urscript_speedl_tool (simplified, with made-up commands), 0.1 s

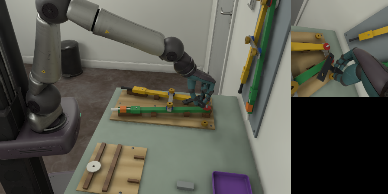R 190 500 747, 10 98 -19, 89 0 46, 13, tips 15 30 125, 24 58 126, 6 59 125, -10 43 56, -22 41 51. Base. Camera 593, 0 54 84, 100 1 0

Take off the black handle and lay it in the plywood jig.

speedl(in_tool([-0.051, -0.120, 0.014, 0.29, 0.04, 1.26]), a=5)
rq_move(255)
set_thumb([0.000, 0.000, 0.000])
set_index([0.000, 0.000, 0.000])
set_middle([0.000, 0.000, 0.000])
set_ring([0.000, 0.000, 0.000])
set_little([0.000, 0.000, 0.000])
set_base([0.000, 0.000, 0.00])
